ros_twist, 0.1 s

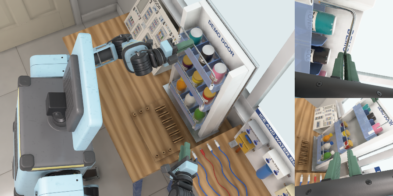R 502 -155 494, 31 91 -28, 46 11 88, 17. L 587 208 630, 96 29 2, -2 0 100, 5. Base. Camera 253 -499 1712, 11 42 -90, 98 -18 4

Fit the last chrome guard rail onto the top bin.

right_twist: {linear: {x: 0.000, y: 0.000, z: 0.000}, angular: {x: 0.00, y: 0.00, z: 0.00}}
right_gripper: {position: 0.017}
left_twist: {linear: {x: 0.006, y: 0.002, z: -0.007}, angular: {x: 0.00, y: 0.00, z: 0.00}}
left_gripper: {position: 0.000}
cmd_vel: {linear: {x: 0.000, y: 0.000}, angular: {z: 0.00}}
